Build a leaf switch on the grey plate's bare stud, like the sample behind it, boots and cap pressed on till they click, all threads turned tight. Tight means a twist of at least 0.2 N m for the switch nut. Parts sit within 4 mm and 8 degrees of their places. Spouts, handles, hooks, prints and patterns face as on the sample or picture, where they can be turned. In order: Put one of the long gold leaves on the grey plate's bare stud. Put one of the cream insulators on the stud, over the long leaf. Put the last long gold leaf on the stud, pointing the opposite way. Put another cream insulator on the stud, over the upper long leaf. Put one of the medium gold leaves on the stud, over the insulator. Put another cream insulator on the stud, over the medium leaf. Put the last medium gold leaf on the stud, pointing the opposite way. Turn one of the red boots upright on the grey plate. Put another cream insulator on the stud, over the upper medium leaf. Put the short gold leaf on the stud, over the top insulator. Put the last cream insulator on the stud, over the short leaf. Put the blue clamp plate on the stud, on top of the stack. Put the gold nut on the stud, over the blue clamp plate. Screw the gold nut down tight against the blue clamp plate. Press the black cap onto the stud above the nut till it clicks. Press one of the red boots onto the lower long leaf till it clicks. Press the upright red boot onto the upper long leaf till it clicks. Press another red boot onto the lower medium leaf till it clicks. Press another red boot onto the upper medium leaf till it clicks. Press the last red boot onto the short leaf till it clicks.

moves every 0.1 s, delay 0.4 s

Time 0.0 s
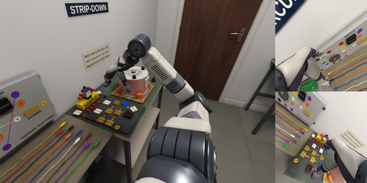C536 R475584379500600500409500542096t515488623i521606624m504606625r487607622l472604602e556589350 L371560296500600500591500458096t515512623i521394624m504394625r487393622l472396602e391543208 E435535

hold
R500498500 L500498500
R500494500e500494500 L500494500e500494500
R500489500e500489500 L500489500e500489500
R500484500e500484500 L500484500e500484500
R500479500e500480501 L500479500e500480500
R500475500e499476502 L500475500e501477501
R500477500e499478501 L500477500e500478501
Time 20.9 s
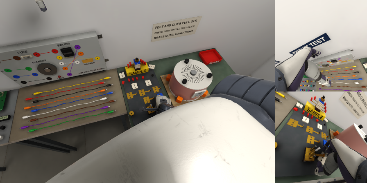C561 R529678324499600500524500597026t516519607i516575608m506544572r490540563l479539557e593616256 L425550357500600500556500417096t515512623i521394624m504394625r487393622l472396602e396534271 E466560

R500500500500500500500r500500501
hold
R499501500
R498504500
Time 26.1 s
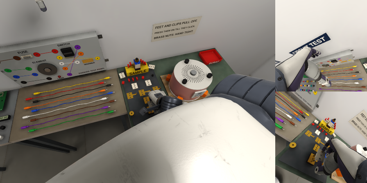C561 R518664322499600498473501596024t517521607i517573607m506545563r490542556l478542551e604607272 L425551357500600500556500417096t515512623i521394624m504394625r487393622l472396602e396534271 E466560

R500505500
R500506500
R500506500
R500505500t500515494i502487496r500501499
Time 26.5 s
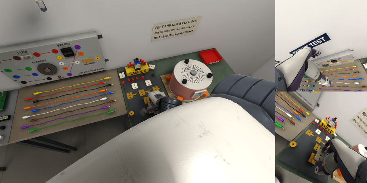C561 R518666322499600498473501596024t517521607i517573607m506545563r490542556l478542551e604608272 L425551357500600500556500417096t515512623i521394624m504394625r487393622l472396602e396534271 E466560

R500505500
R500506500
R500506500
R500506500
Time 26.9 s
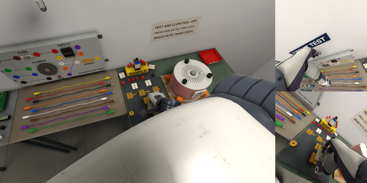C561 R518669322499600498473501596024t517521607i517573607m506545563r490542556l478542551e603608271 L425551357500600500556500417096t515512623i521394624m504394625r487393622l472396602e396534271 E466560

R500505500
R500505501
R500506501
R500506500
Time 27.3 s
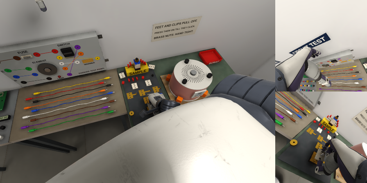C561 R517671322499600498473501596023t516521606i516573608m506545563r490543556l478542551e603609270 L425551357500600500556500417096t515512623i521394624m504394625r487393622l472396602e396534271 E466560

R500505500
R500506500
R500506500
R500505500
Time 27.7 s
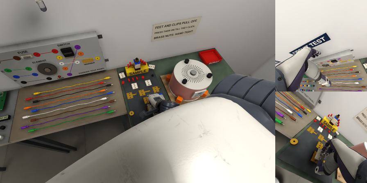C561 R517673322499600499473501596023t516521606i516573608m506545563r490543556l478542551e602609270 L425550357500600500556500417096t515512623i521394624m504394625r487393622l472396602e396534271 E466560

R500505500
R500506500
R501506501
R500506501
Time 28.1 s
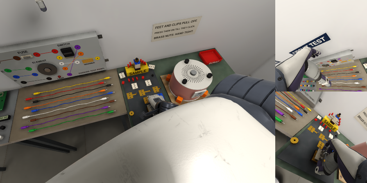C561 R517676322499600498473501596023t516521606i516573608m506545563r490543556l478542551e601610269 L425551357500600500556500417096t515512623i521394624m504394625r487393622l472396602e396534271 E466560

R500505500
R500505500
R500506500
hold
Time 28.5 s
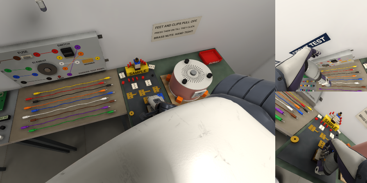C561 R517678322499600498473501596023t516521606i516573608m506545563r490543556l478542551e601611269 L425550357500600500556500417096t515512623i521394624m504394625r487393622l472396602e396534271 E466560

hold
hold
hold
Rt501509497i502490497
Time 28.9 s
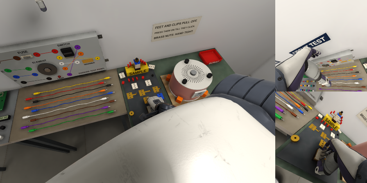C561 R517680322498600499473501596023t516521606i516573608m506545563r490543556l478542551e600611268 L425550357500600500556500417096t515512623i521394624m504394625r487393622l472396602e396534271 E466560

Rt500502500i500497500
Rt500498500i500501500
Rt499498500i499503500
R501501500
Rt500499500e502498505
R500498500
R500492500m500499502r500499501l500499501
R500483501500498500500i500499500m500499509r500498507l501498506
R499474502500494500500m500499508r500498507
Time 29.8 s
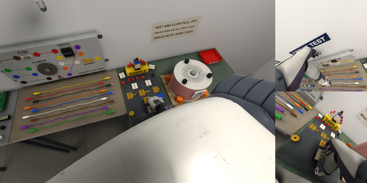C561 R518680322499600498473501596027t516519606i516576608m506545563r490543556l478542551e601611269 L425551357500600500556500417096t515512623i521394624m504394625r487393622l472396602e396534271 E466560

R498470503500486500500m500500506
R498474506500474500500m500499505r500500502l500500502
R497482508500465500500r500500502l500500502
R495487510500461500500m500500502r500500502
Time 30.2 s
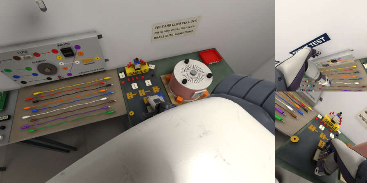C561 R517675322499600499471501596026t516519606i516576608m506544568r490541560l479540554e603608272 L425550357500600500556500417096t515512623i521394624m504394625r487393622l472396602e396534271 E466560

R494491511499460500500r500500502l500500502
R494495512499461500500
R495498513500464501500r500499501
R496501513500468501500
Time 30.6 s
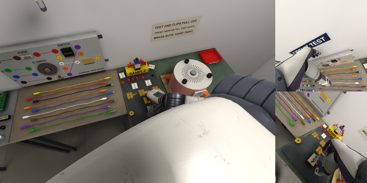C561 R516665325500600498435501576026t516519606i516575608m506543574r490541564l478539558e611591294 L425550357500600500556500417096t515512623i521394624m504394625r487393622l472396602e396534271 E466560

R496503512500472501500
R496504511500474501500
R496505510500473500500
R495505509500473500500
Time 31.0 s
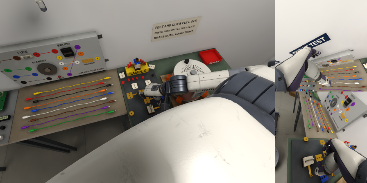C561 R514663329501600498405501531026t516519606i516575608m506544574r490540566l478539560e608575315 L425551357500600500556500417096t515512623i521394624m504394625r487393622l472396602e396534271 E466560

R495506508500471501500
R494507509500466501500
R494508511500462501500
R493509512500460501500
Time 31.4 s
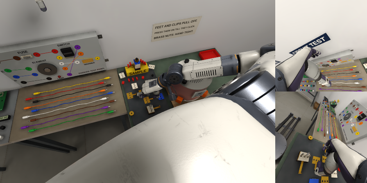C561 R512665334502600499400501491026t516519606i516575608m506544574r490540566l478539560e603576322 L425550357500600500556500417096t515512623i521394624m504394625r487393622l472396602e396534271 E466560

R494510512500460500500
R494510512500460500500
R495510511500460500500e459516517
R495510511500460500500e457512517
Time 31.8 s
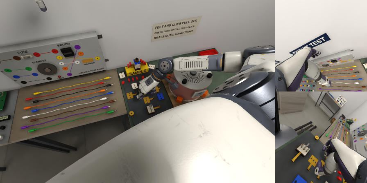C561 R509669339500600499422500438026t516519606i516575608m506544574r490540566l478539560e592587326 L425550357500600500556500417096t515512623i521394624m504394625r487393622l472396602e396534271 E466560

R495510512500460500500e457510515
R494511512500461500500e457507514
R494512513501463500500e458503514
R494512513501473499500
